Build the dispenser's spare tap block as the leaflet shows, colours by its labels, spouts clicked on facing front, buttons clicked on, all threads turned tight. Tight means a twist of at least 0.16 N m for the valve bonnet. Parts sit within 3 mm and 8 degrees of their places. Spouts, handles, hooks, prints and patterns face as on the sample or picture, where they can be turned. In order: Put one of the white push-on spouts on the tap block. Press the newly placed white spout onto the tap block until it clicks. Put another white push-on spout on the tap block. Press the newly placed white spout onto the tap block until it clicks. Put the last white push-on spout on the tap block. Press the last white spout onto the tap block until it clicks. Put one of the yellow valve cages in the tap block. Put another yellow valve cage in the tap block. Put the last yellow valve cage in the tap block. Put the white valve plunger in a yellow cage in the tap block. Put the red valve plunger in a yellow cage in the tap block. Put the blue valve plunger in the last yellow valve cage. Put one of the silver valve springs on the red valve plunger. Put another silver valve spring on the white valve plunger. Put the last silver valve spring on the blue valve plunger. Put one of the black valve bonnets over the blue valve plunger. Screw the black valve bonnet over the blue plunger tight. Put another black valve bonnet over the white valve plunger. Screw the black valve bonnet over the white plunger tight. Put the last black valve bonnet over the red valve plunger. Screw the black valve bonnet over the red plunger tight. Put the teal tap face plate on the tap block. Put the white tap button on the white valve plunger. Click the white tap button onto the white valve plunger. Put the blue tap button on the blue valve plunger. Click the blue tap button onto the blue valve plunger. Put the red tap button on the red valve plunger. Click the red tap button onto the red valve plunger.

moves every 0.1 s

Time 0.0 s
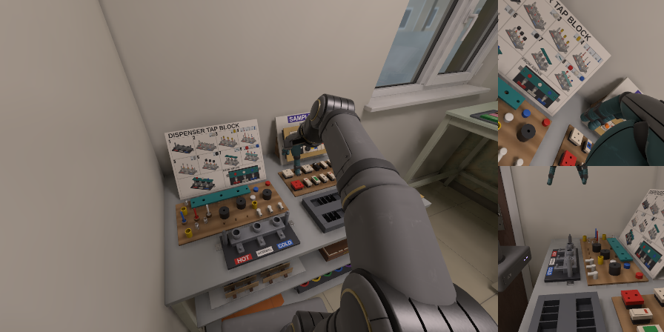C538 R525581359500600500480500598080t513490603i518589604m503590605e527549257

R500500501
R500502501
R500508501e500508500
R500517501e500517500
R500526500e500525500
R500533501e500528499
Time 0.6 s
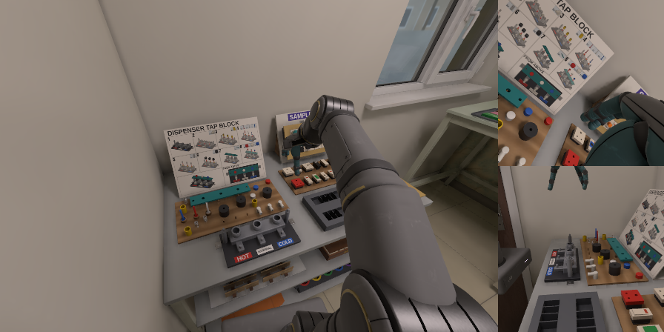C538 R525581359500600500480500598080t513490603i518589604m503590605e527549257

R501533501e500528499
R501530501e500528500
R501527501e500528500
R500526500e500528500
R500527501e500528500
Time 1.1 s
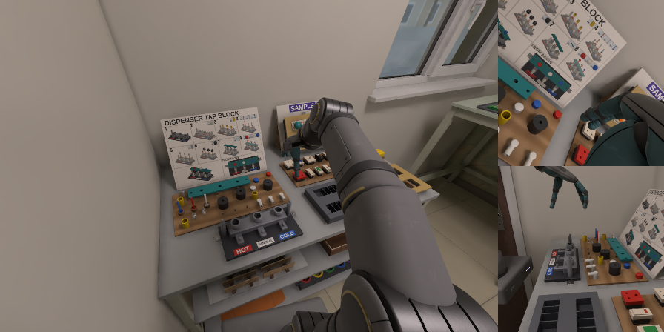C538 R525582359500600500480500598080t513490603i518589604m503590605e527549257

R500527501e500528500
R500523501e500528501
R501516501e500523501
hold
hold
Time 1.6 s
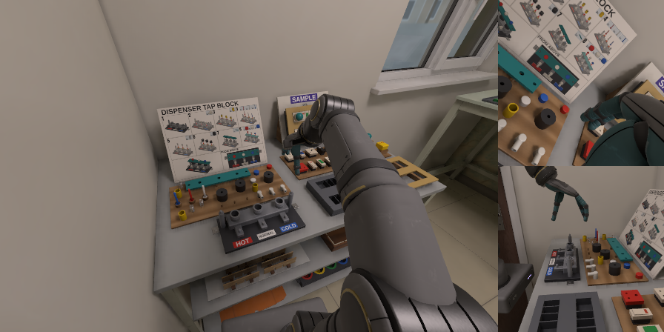C538 R525580359500600500480500598080t513490603i518589604m503590605e527549257

hold
R500501500
hold
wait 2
Ri499500500m500496500
Ri498500500m500476497
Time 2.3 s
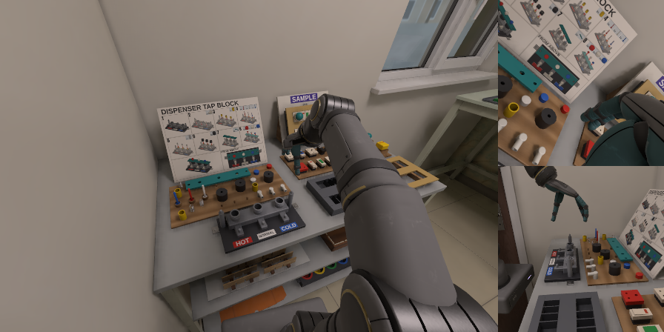C538 R525581359500600500480500598080t513490603i518589604m503589605e527549257

Ri496500500m501455480
Ri496500500m501456466
Rm501474463
Rm500491477
Rm501498491
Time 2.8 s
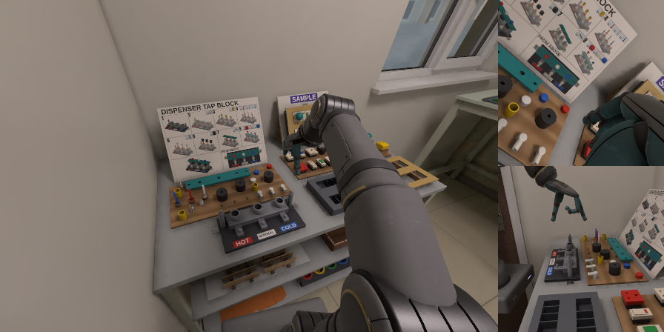C538 R525581359500600500480500598060t513489603i513588604m505537566e527549257

Rm501499496
Rt500502501i500498501
R499502500500498500500t500507501i500492501m500500499
R497504499500495500500t500512501i500488501
R493508497500490500500t500512501i500488500
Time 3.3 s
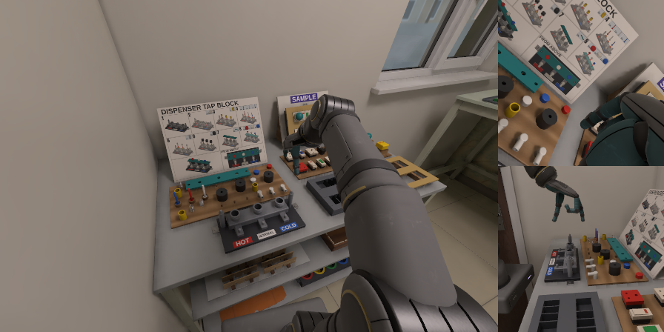C538 R525581358500600500479500598050t513495604i513579606m505537562e527549257

R490512496500485500500i500489500
R488516494500482500500t500505499i500489500
R487517494500480500500t500503498i500489500
R487518493499481500500t500507499i500493500
R488518494499484500500t500509500i500495500
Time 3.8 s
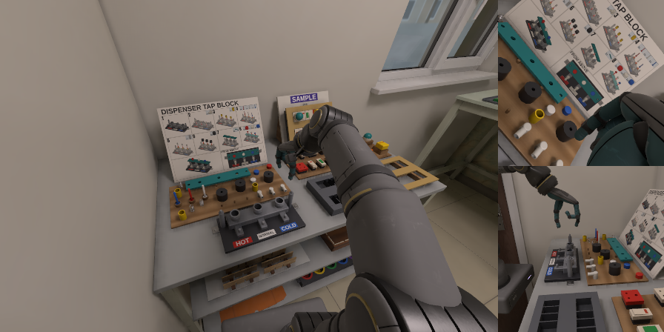C538 R520587356500600500456500590030t513507605i513563606m505537563e528549256

R490519495499490500500t500511500i500496500
R494518497500495500500t500503500i500494499
R497513499t501520496i502477493m500500498
R499507500t500503500i499500500m500500499
Rt500508498i500497499
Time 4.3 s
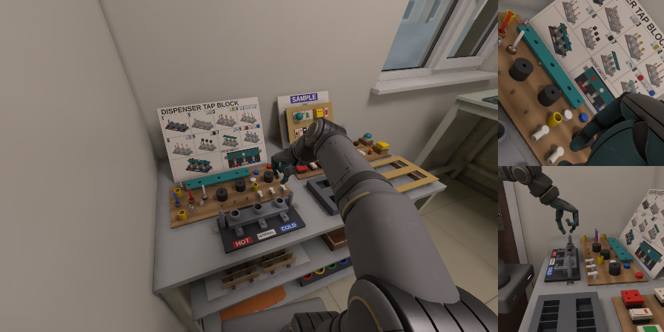C538 R517594354500600500447500585005t513524603i514547603m505537561e528549256

Rt499496501i499512502m500500501
Ri500507501
hold
hold
Rt500499500
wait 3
R501501504500497500500
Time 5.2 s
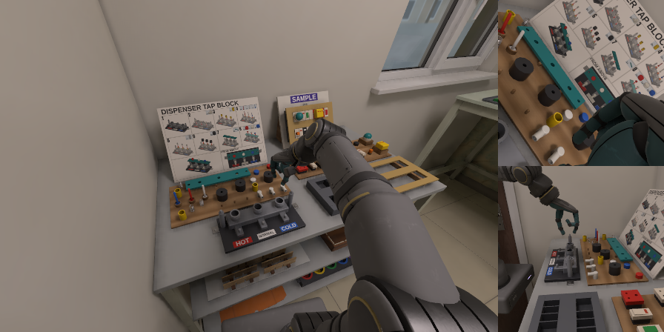C538 R517594354500600500448500585015t513520604i513559605m505537562e528549256

R502504506500493500500
R504509511500487500500
R506513513500482500500
R507515516500478501500
R507516517500476501500
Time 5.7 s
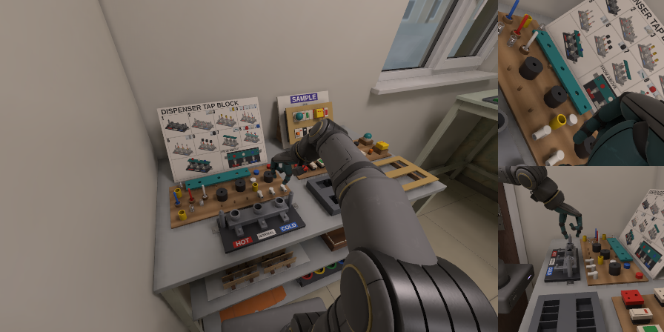C538 R518597358500600500433500574015t512520604i513559605m505537562e529548263

R507516518500475500500
R507516518500475500500
R507516518500475500500
R507517517500476500500
R508517517500476500500
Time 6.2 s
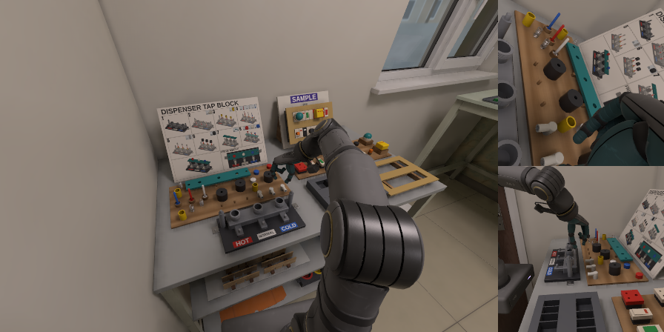C538 R521604365500600500411500545015t512520604i513559605m505537562e529551280

R508517517500476500500
R508516517500476500500
R507516518500476500500
R507516517500476500500
R506516517500476500500
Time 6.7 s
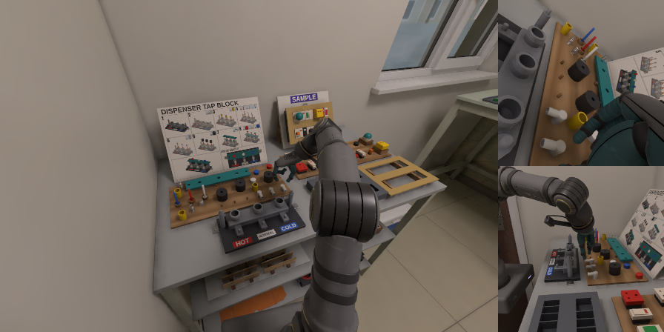C538 R524611372500600500401500512015t512520604i513559605m505537562e531558297

R507516516500477500500
R506517516500480500500
R505519513500487500500
R504519510
R502514505
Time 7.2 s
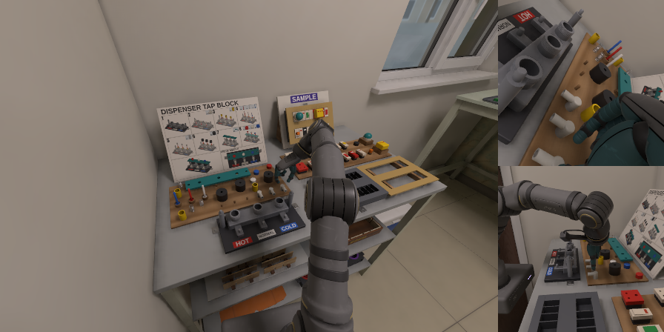C538 R526618378500600500401500487015t512520604i513559605m505537562e533568309

hold
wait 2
R501500500
hold
R500503501t500504500i499497500
R499508502500499500500
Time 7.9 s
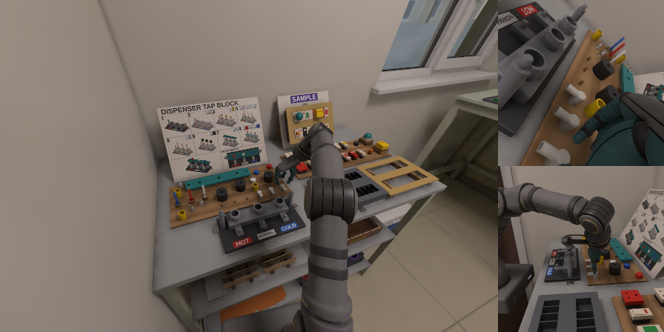C538 R527620379500600500401500487014t513521604i513558605m505537562e533568310

R499513502t500504500i500496500
R499516502t500504500i500496500
R500514501500499500500i500496500
R500509500t500503500i500496500
Rt500503500i501496500
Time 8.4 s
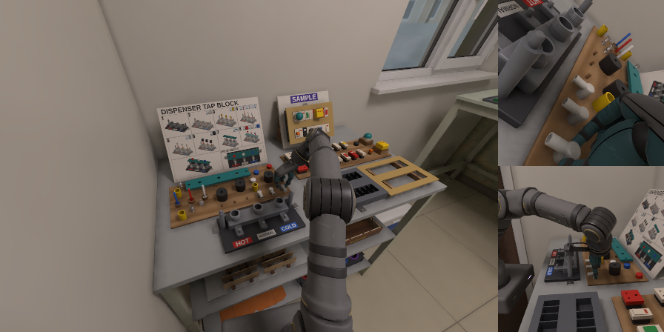C538 R527626379500600500401500485006t513526604i513553605m505537562e533570311

Rt500501500i500498500
Rt501503499i501497499m500500498
Rt501505499i501495499m500500497
hold
Rm500500498
R500499500
R500492500
R500483500
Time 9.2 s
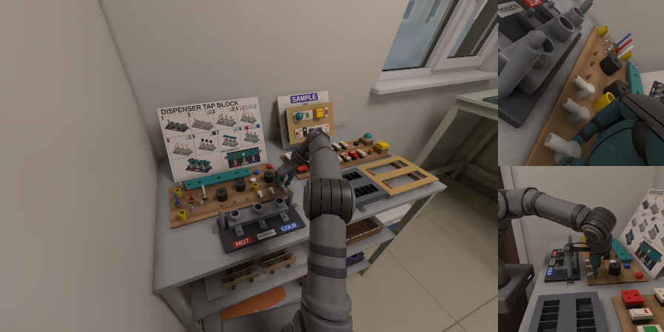C538 R526625379500600500401500485005t513527604i513552606m505537559e533570311

R500466498
R500453493
R499452478500501501500
R498460461500502501500
R497472446500503501500
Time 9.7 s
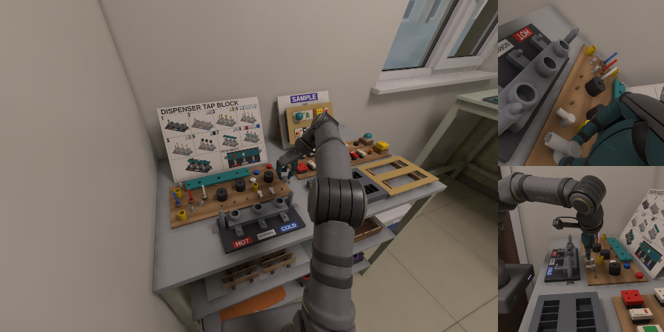C538 R526608371500600500401500487005t513527605i513552606m505537559e533563305

R496481439500504500500
R496488438499504500500
R496493440499504500500
R496503450
R497513463
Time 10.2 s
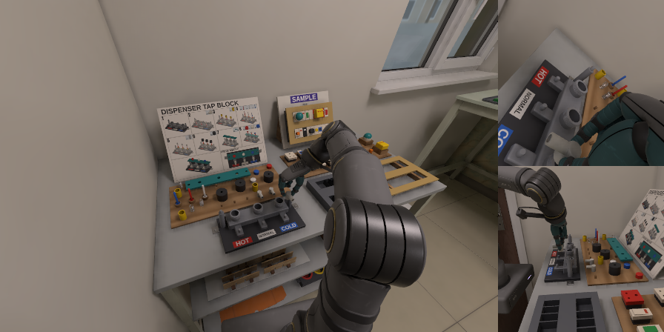C538 R524605348500600501400500492005t513527605i513552606m505537559e530551280

R498524478
R500530489
R500530496
R500526499
R500517500
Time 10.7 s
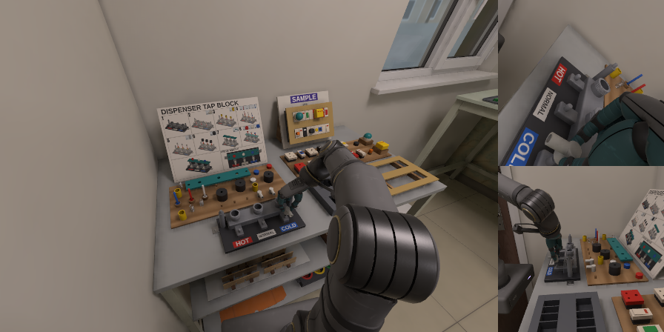C538 R524616343499600500400499492005t513527605i513552606m505537559e530550276

hold
hold
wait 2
R500500501500501500500
R500501502500503500500
R499502502
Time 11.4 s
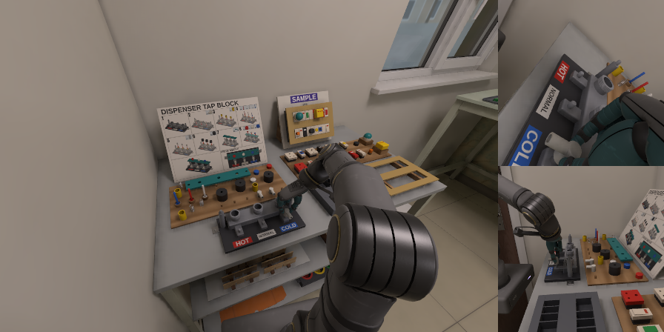C538 R524617343500600500400500493005t513527605i513552606m505537559e530550276

R499504502
R500505501
R500506501
R500506500
R500507500
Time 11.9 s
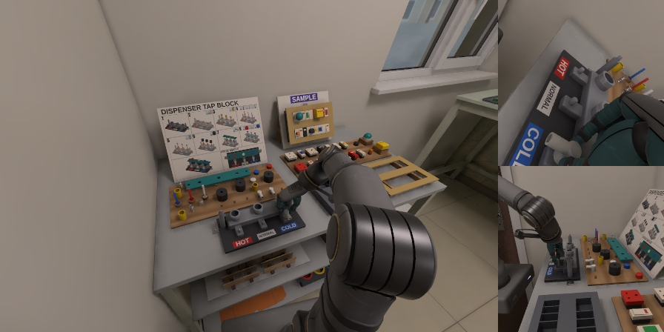C538 R524619344500600500400500494005t513527605i513552606m505537559e530550277

hold
R501503501
hold
hold
hold
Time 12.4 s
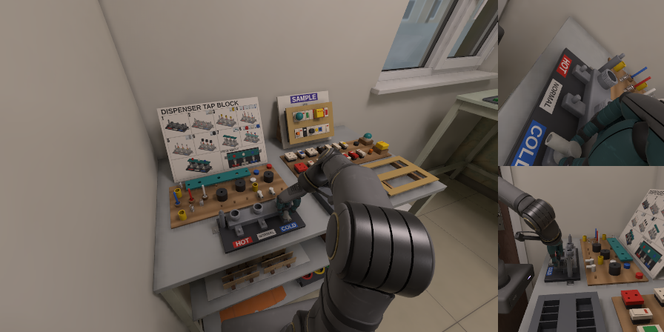C538 R524621344500600500400500494005t513527605i513552606m505537559e530550277

R500501500t501503499i500497499m500500499
Rt500501500i500499500
R500500500t500499500i500501500m500500501
R500496501t500499500i500501500m500500501
R500489501t500498500i500502500
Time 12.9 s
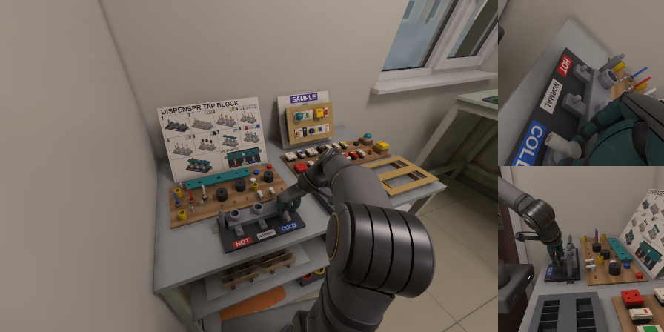C538 R524621344500600500400500494007t513525605i513553606m505537559e530550277

R499482501t500497500i500503500
R496481500t500495500i500506500
R492486500m500500502
R487494500i500503500
R483501500
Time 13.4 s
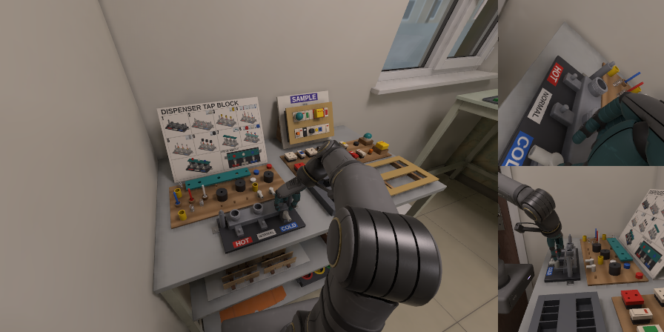C538 R522615344500600500400500494015t513520605i513559606m505537561e529549275

R487503500m500500501
Rm500500501
Rm500500501
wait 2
R500504501
R499507501
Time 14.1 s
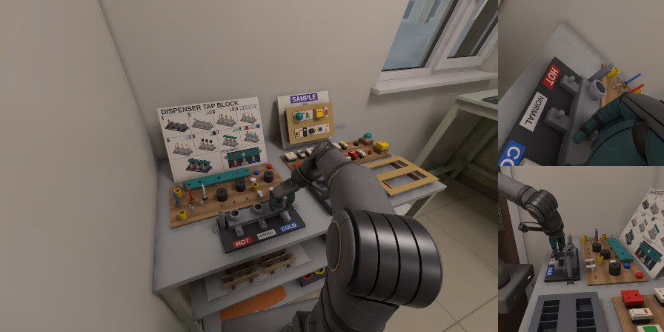C538 R518616344500600500400500494015t513520605i513559606m505537562e529549274

R499511500
R499511500
R500510500
R500510501i499499499
hold
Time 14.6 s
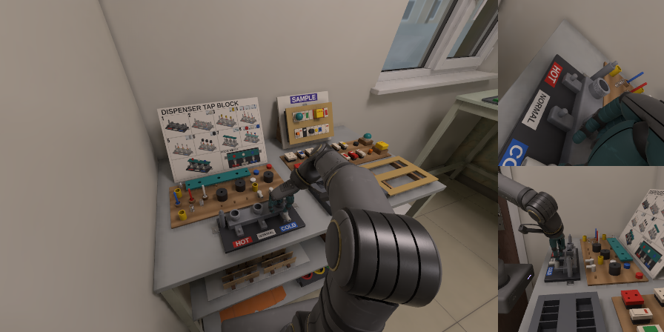C538 R518618344501600500400501494014t513521604i513559606m505537562e529549275

hold
hold
R499501501t500499501i500501501
R499491502
R499474505i500501500
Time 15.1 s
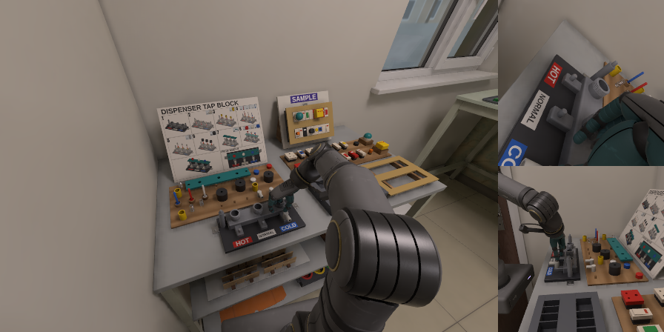C538 R518616344501600500400500494016t513519605i513559606m505537562e529549275

R499460511500500501500
R499469527500499500500
R497491544500497500500
R496513557500496500500
R495523560500495500500
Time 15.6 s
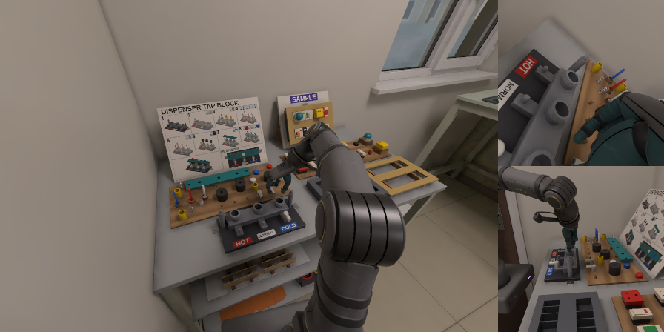C538 R517610358500600500400500491016t513519605i513559605m505537562e529552285

R496525556500495500500
R496525550501495500500
R497524536
R498521522
R500514510
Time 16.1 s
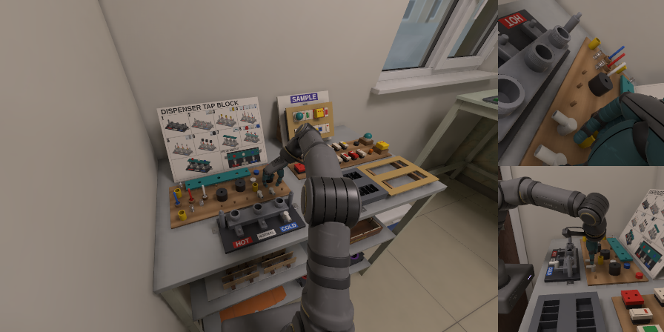C538 R515619374500600500401500486016t513519605i513559605m505537562e530563304

hold
hold
hold
R500505500t500505499i500497500
R500511500t500507499i500495500
R500516500i500495500
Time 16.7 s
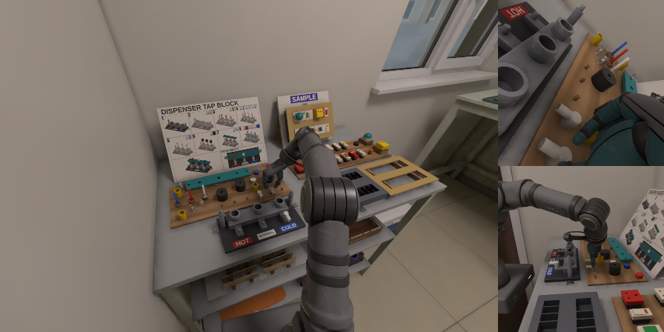C538 R515623375500600500401500486010t513524604i513556605m505537562e530564305

R501516500t500504500i500495500
R501511501t500503500i500495500
Rt500503500i501495500
Rt500501500i500498500
Rt500503499i500496499m500500499
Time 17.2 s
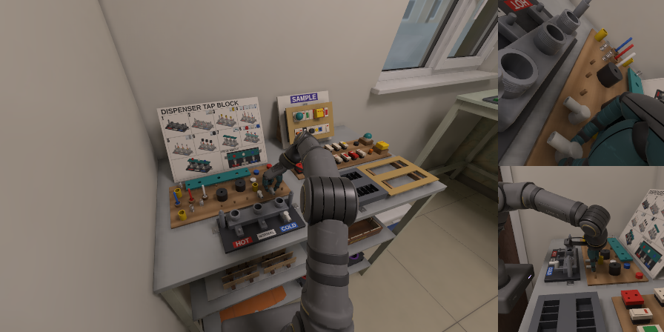C538 R515626375500600500401500486006t513526604i513552606m505537561e530564306

Rm500500497
Rt501505499i501495499
Rm500500497
hold
R500496500
R500489500
R499476497
R498462491
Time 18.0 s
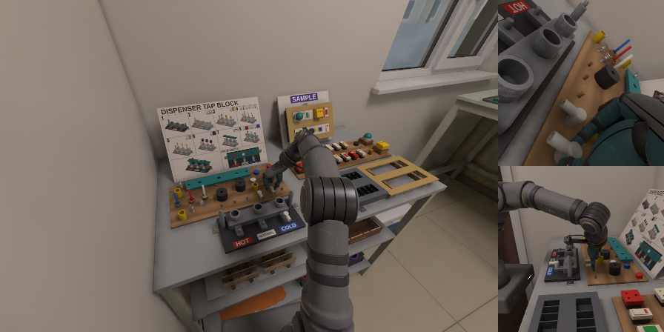C538 R515623375500600500401500486005t513526605i513552606m506537558e530564305

R495458478
R490467461
R486480447
R484490439
R484495438499499501500
